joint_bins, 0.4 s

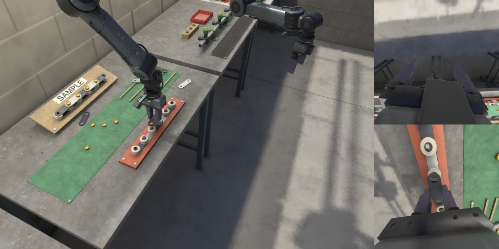R joints 27 78 -91 109 -30 -27 0, 193 -420 928, 0 0 -100, -96 -27 0, 29. L joints 17 -2 -7 84 0 -101 7, 526 185 1041, 0 0 -100, 0 -100 0, 94. Torso joints 686. Base. Camera 831 -975 1726, -45 54 -71, 76 65 2

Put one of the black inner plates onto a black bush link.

127 127 128 126 130 127 127 0 128 128 128 128 128 128 128 255 128 128 128 128
